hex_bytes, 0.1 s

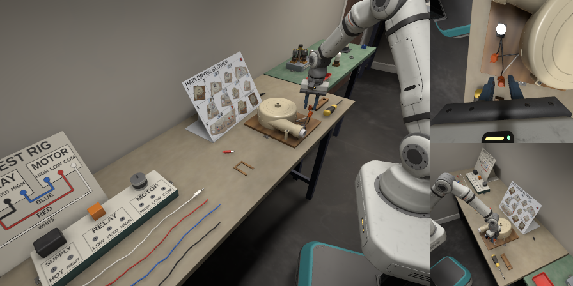R 398 618 963, 0 100 -1, -90 0 43, 29. Base. Camera 701, -5 64 77, 100 8 0

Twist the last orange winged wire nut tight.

8017FF7FB7F9806539BC3800800800
